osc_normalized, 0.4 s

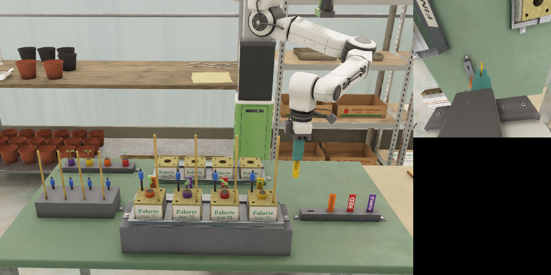R 795 74 181, 1 0 -100, -100 -1 -1, 2. Base. Camera 1905 -155 738, -91 -4 -41, -5 100 0

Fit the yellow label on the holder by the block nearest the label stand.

[-0.501, -0.310, 0.043, 0.000, 0.000, 0.000, 1.00, 0.000, 0.000, 0.000]
